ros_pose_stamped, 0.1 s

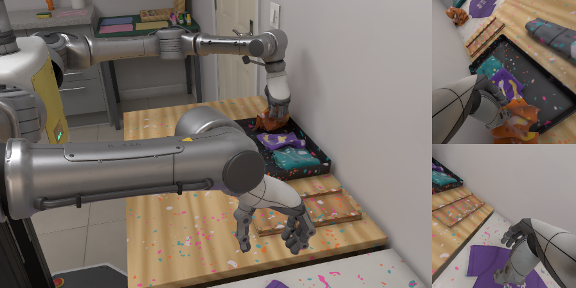R 514 -497 981, -8 1 -100, 100 0 -8, 59, tips 12 13 134, 25 88 135, 7 88 135, -11 89 131. L 763 153 890, 10 43 -90, -1 90 43, 0, tips 17 -43 133, 25 -59 135, 6 -61 135, -11 -55 132. Base. Camera 350 -932 1427, 17 85 -49, 98 -22 -4
right_pose: {position: {x: 0.5144, y: -0.4967, z: 0.9811}, orientation: {x: -0.705, y: -0.708, z: 0.027, w: 0.032}}
right_gripper: {position: 0.0586}
right_thumb: {thumb_x: 0.0125, thumb_y: 0.0135, thumb_z: 0.1340}
right_index: {index_x: 0.0249, index_y: 0.0883, index_z: 0.1352}
right_middle: {middle_x: 0.0067, middle_y: 0.0884, middle_z: 0.1352}
right_ring: {ring_x: -0.0114, ring_y: 0.0886, ring_z: 0.1313}
left_pose: {position: {x: 0.7628, y: 0.1527, z: 0.8900}, orientation: {x: 0.007, y: 0.974, z: 0.221, w: 0.048}}
left_gripper: {position: 0.0003}
left_thumb: {thumb_x: 0.0175, thumb_y: -0.0434, thumb_z: 0.1329}
left_index: {index_x: 0.0248, index_y: -0.0590, index_z: 0.1349}
left_middle: {middle_x: 0.0062, middle_y: -0.0607, middle_z: 0.1354}
left_ring: {ring_x: -0.0111, ring_y: -0.0554, ring_z: 0.1318}
base: {forward: 0.0000, left: 0.0000, turn_left: 0.000}

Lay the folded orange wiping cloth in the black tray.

right_pose: {position: {x: 0.5145, y: -0.4968, z: 0.9811}, orientation: {x: -0.705, y: -0.708, z: 0.027, w: 0.032}}
right_gripper: {position: 0.0589}
right_thumb: {thumb_x: 0.0126, thumb_y: 0.0132, thumb_z: 0.1340}
right_index: {index_x: 0.0248, index_y: 0.0877, index_z: 0.1352}
right_middle: {middle_x: 0.0067, middle_y: 0.0885, middle_z: 0.1352}
right_ring: {ring_x: -0.0113, ring_y: 0.0881, ring_z: 0.1313}
left_pose: {position: {x: 0.7633, y: 0.1403, z: 0.8810}, orientation: {x: 0.007, y: 0.974, z: 0.221, w: 0.049}}
left_gripper: {position: 0.0005}
left_thumb: {thumb_x: 0.0175, thumb_y: -0.0515, thumb_z: 0.1299}
left_index: {index_x: 0.0239, index_y: -0.0536, index_z: 0.1330}
left_middle: {middle_x: 0.0068, middle_y: -0.0588, middle_z: 0.1341}
left_ring: {ring_x: -0.0111, ring_y: -0.0553, ring_z: 0.1318}
